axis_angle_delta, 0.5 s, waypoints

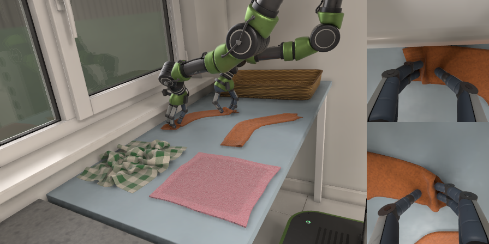R 511 -107 798, 0 -1 -100, -67 -74 1, 28, tips 0 -21 145, 12 22 146, -12 25 146. L 651 99 799, 25 5 -97, -13 -99 -8, 25, tips 0 22 145, 12 -18 147, -12 -23 147. Base. Camera -31 1043 1231, 53 -77 -35, -84 -52 -12

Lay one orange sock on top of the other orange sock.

right position: 0.3 0.5 -0.4; rotation: -0.68 0.73 -0.02 1.8; gripper: 1.3; thumb: 0.0 0.8 0.0; index: 0.0 -0.9 0.1; middle: 0.0 -0.8 0.1
left position: -0.3 -0.6 -0.6; rotation: 1.00 -0.05 -0.04 4.0; gripper: 0.8; thumb: 0.0 -0.8 0.1; index: 0.0 1.1 0.0; middle: 0.0 0.9 0.0
base: 0.0 0.0 0.0
